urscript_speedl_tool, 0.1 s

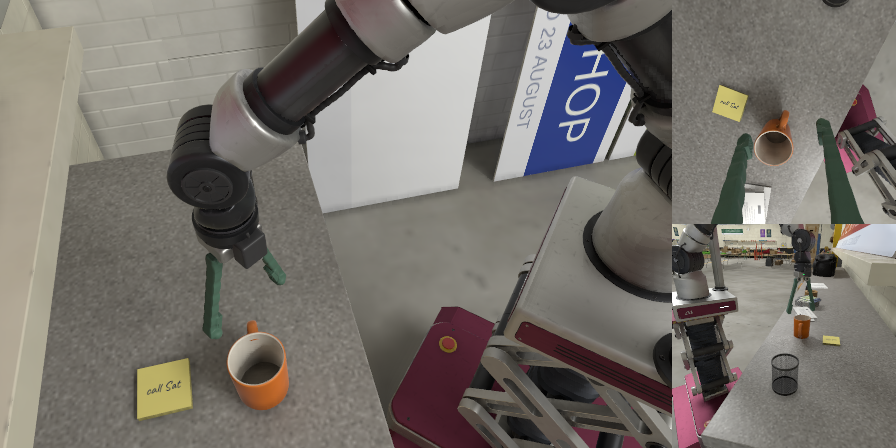R -119 583 349, -1 100 0, 68 1 73, 96. Camera 1516, 0 77 64, 100 0 0

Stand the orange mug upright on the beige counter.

speedl(in_tool([-0.142, -0.087, 0.048, -0.01, 0.03, 0.16]), a=5)
rq_move(0)
